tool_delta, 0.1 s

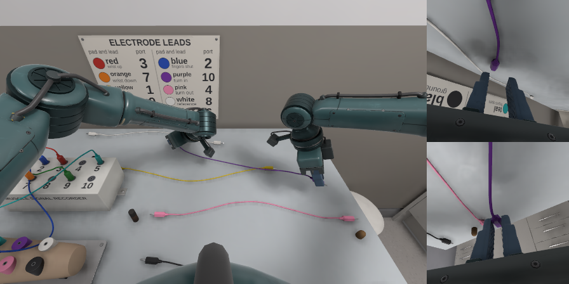R 275 407 308, 45 87 -19, 36 1 93, 13. L -133 437 500, -52 68 51, -71 -1 -71, 26. Base. Head 0 42. Camera 481, 0 67 74, 100 0 0

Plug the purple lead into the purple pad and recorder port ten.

R500500500500500500487 L505494512500500500495 B500500500
